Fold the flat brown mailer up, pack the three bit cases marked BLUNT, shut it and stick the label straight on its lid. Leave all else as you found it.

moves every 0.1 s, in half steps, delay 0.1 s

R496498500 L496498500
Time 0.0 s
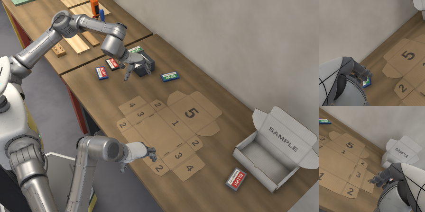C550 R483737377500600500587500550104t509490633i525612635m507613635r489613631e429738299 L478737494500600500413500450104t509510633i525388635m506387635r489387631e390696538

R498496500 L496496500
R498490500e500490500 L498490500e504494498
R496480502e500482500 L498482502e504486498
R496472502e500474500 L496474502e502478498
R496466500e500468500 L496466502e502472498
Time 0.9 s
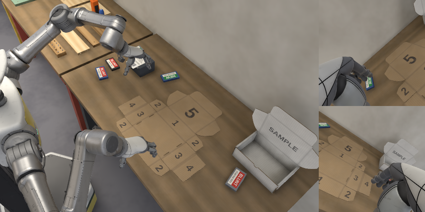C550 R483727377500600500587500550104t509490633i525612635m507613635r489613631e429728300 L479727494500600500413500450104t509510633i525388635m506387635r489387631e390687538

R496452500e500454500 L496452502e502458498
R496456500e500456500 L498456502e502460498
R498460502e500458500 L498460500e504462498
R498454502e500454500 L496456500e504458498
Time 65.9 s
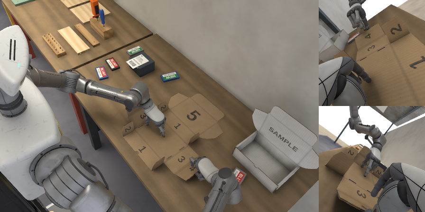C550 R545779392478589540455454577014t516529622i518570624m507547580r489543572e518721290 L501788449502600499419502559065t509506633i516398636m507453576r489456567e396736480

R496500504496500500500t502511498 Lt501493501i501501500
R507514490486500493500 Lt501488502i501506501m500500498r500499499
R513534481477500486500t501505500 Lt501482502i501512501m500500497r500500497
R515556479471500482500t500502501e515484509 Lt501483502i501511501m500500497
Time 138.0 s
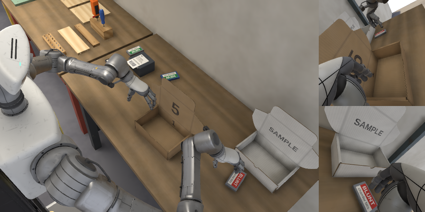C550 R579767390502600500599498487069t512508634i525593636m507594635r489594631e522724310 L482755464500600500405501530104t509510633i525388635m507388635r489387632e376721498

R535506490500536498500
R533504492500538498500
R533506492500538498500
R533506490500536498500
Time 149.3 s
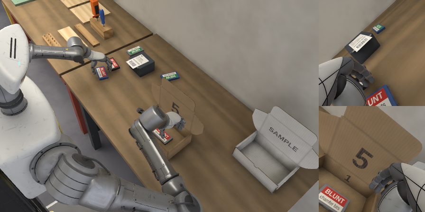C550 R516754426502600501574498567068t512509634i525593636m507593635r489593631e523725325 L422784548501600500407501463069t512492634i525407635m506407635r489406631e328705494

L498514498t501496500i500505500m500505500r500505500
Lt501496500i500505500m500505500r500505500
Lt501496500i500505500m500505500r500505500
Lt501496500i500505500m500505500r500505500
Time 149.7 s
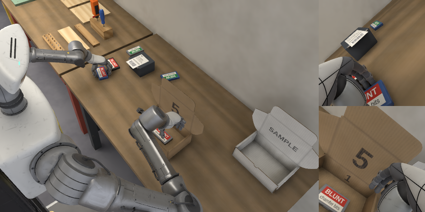C550 R516754426502600501574498567068t512509634i525593636m507593635r489593631e523725325 L422788548501600500407501463058t512487634i525413635m506413635r489412632e329708493

Lt500501500i500505500m500505500r500505500
Lt500496500i500502500m500501500r500505500
Lt501486498i500505499m500501499
Lt502476497i499508499m500503499
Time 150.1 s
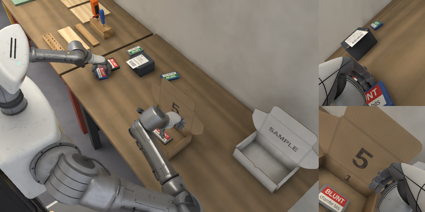C550 R516754426502600501574498567068t512509634i525593636m507593635r489593631e523725325 L422788548501600500407501463054t512487634i525417635m506417635r489417632e329708493

Lt502476496i499510498m500505499r500503499
Lt502476496i499512498m500507499
Lt502477496i499513498
Lt501477496
Lt501477496
Lt501477496
Lt501477496
L500496498t501477496
Lt501477496
Lt501477496
L498496498t501477496
Lt501477496
R511486487 L500472498t501477496
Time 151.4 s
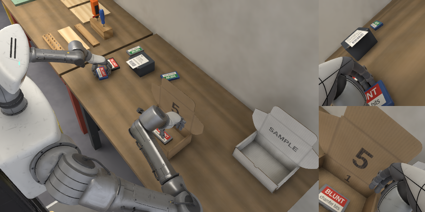C550 R516754426502600501574498567068t512509634i525593636m507593635r489593631e523725325 L421788548501600500407501463051t513484634i525417635m506417635r489417631e329708493

R534460470 L502428496t501477496
R551442457e533452458 L516412477t501477496
R559436456 L538430446500496500500t501477496
R564436468 L555456425500492500500t501477496e505534486
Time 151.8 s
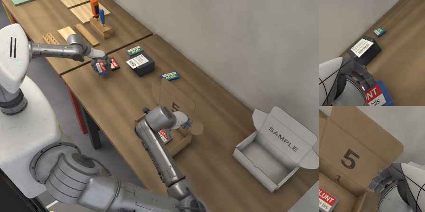C550 R524745420502600501574498567068t512509634i525593636m507593635r489593631e527720319 L424775545501600500407501462051t513484634i525417635m506417635r489417631e326702494

R567436482 L562472418500492500500t501477496
R553450491 L562480414500494500500t501477496
R524474496 L564480412500494500500t501477496
L562476410500492500500t501477496
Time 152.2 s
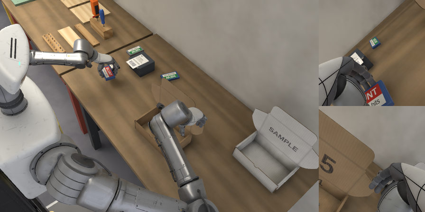C550 R536734416502600501574498567068t512509634i525593636m507593635r489593631e533709314 L437770527501600500410501457051t513484634i525417635m506417635r489417631e328710491

R498498496 L560474408500492500500t501477496
L560474408500492500500t501477496
L562474410500494500500t501477496
R500500498 L562474412500494500500t501477496
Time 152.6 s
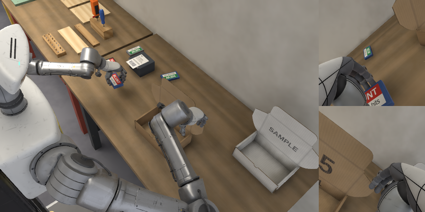C550 R536734416502600501574498567068t512509634i525593636m507593635r489593631e533709313 L450764508501600501413501451051t513484634i525417635m506417635r489417631e338722488

L562474412500494500500t501477496
L562476410500494500500t501477496
L562478410500492500500t501477496
L564480410500492500500t500477496
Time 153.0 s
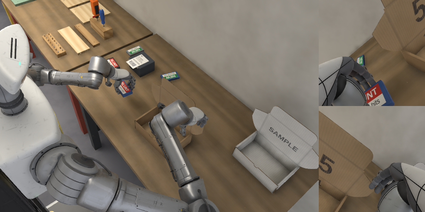C550 R536734416502600501574498567068t512509634i525593636m507593635r489593631e533709313 L465759486501600501416502446051t513484634i525417635m506417635r489417631e359735484

L566482412498494500500t500477496
L566486414498494500500t500477496
R498498498 L568490416500494500500t500477496
L570494416500492500500t500477496e605518463
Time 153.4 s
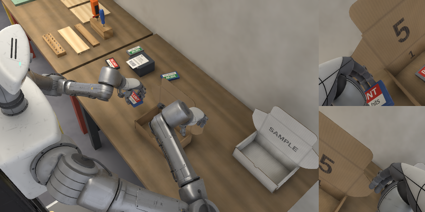C550 R537734416502600501574498567068t512509634i525593636m507593635r489593631e533709313 L478757470501600501419501442051t513484634i525417635m506417635r489417631e376741478

L572498419500492500500t500477496e603512459
L573504421500494500500t500477496e597508452
L575508423500494500500t500477496e592506448
L577516427500494498500t500477496e586502446
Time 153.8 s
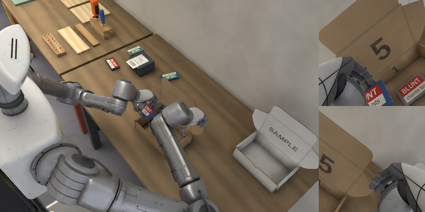C550 R537734416502600501574498567068t512509634i525593636m507593635r489593631e533709313 L494757452501600501422501437051t513484634i525417635m506417635r489417631e397745469

L577522429500494498500t500477496e580498445
L566538442500494498500t500477496i500512498e559498454
L548560465t500477496e528502466
L527578488498498498500t500477496e501508478
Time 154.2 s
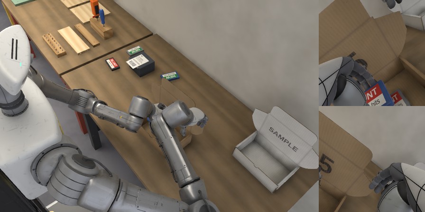C550 R537734416502600502574498567068t512509634i525593636m507593635r489593631e533709313 L510764439501600502425502434051t513484634i525417635m507417635r489417631e414745457

L510586503t500477496e485512489
L502576506t500477496e482512495
L498554506t500477496
L496530504500500500500t500488498i499506499m500504499r500502500
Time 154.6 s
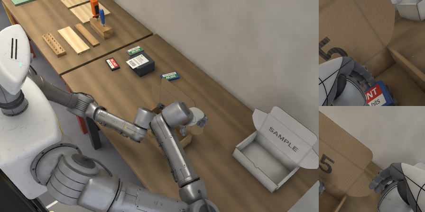C550 R537734416502600502574498567068t512509634i525593636m507593635r489593631e533709313 L513781438501600501426501433051t513484634i525417635m507417635r489417631e413747453

Lt500499500i500501500m500501500r500501500
L496500500t500501500i500499500m500499500r500499500
hold
Lt500499500i500499500m500498500r500498500
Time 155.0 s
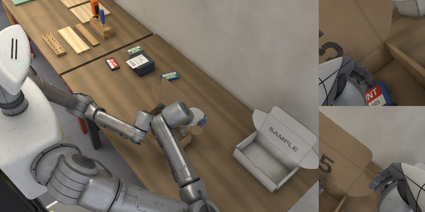C550 R537734416502600502574498567068t512509634i525593636m507593635r489593631e533709313 L512783438501600501426501433054t513486634i525416635m507416635r489416632e411748453

Lt500501500i500499500r500498500
Lt499504500i500494500m500495500r500495500
Lt499507500i500491500m500493500r500492500
Lt499504500i500493500
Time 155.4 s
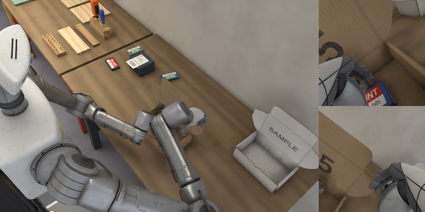C550 R537734416502600502574498567068t512509634i525593636m507593635r489593631e533709313 L512783438501600501426501433063t512490634i525410635m507411635r489410632e411748453

hold
hold
hold
Lt500499500
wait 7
R496498502 L496500502
hold
R496498502
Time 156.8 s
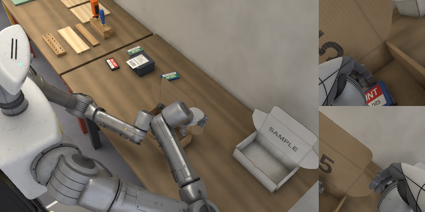C550 R537734416502600502574498567068t512509634i525593636m507593635r489593631e533709313 L512783438501600501426501433067t512491634i525407635m507408635r489407632e411748453

hold
hold
L494452498t500501500i499499500m500499500r500499500
L490406497
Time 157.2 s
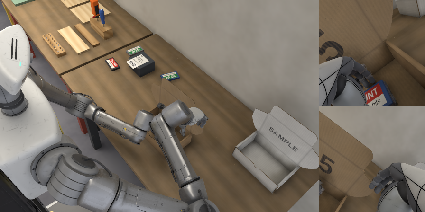C550 R536734416502600502574498567068t512509634i525593636m507593635r489593631e533709314 L512783438501600501426501433067t512491634i525407635m507408635r489407632e411748453

L478396505e515484521
L461410517500502500500m500499500
L437442540500504500500
L418474559500504500500
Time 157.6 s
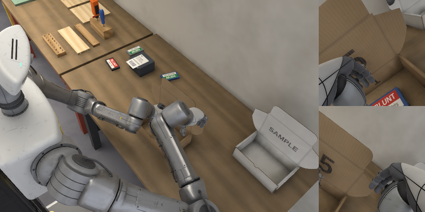C550 R537734416502600502574498567068t512509634i525593636m507593635r489593631e533709314 L507763441502600501425502434069t512491634i524406635m507407635r489406632e412746457

L411490572500504502500e414502554
L413494576500504502500e410494556
L417494579500504502500e408490554
L419496581500504500500e405484550
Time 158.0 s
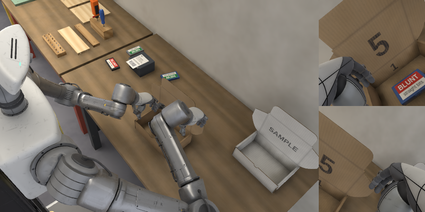C550 R536734416502600502574498567068t512509634i525593636m507593635r489593631e533709314 L489761456502600501423502436069t512492634i524406635m507406635r489406632e395746468

L422496583502504500500e405478546
L426496583e405472542
L428498585500502500500e407468538
L430498588500504500500
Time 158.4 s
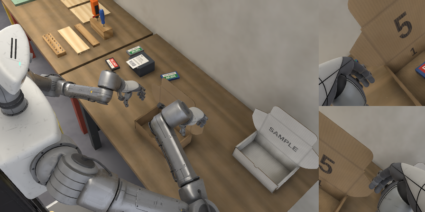C550 R536734416502600502574498567068t512509634i525593636m507593635r489593631e533709314 L473760474502600501421502438069t512492634i524406635m507406635r489406632e374742478

L432500590500504502500
L434500590500504500500
L438500592
L442500592500502500500
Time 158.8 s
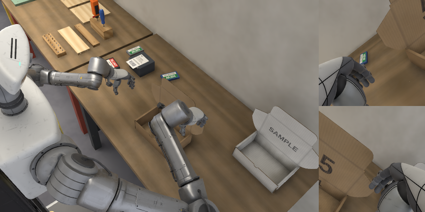C550 R536734416502600502574498567068t512509634i525593636m507593635r489593631e533709314 L459760494502600500419501441069t512492634i524406635m507406635r489406632e353733485

L444502595502504500500e436444522
L446504597502504500500e443444520
L448506597500502500500e455448517
L452506597500502500500
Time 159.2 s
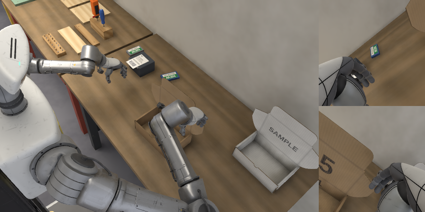C550 R536734416502600502574498567068t512509634i525593636m507593635r489593631e533709314 L447762515501600500418501443069t512492634i524406635m507406635r489406632e339721489

L455508599502504500500
L461510600
L465510602502504498500
L469512604
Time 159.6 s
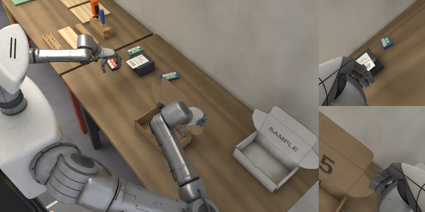C550 R536734416502600501574498567068t512509634i525593636m507593635r489593631e533709314 L438764537501600500416501445069t512492634i524406635m507406635r489406632e333711493

L475516605500504500500
L483518603
L491520606502504500500
L498522596
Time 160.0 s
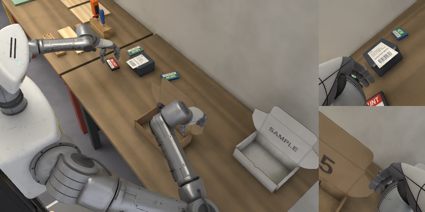C550 R536734416502600501574498567068t512509634i525593636m507593635r489593631e533709314 L434769564502600500414501449069t512492634i524406635m507406635r489406632e341705500

L502514558502502500500
hold
hold
L498496494
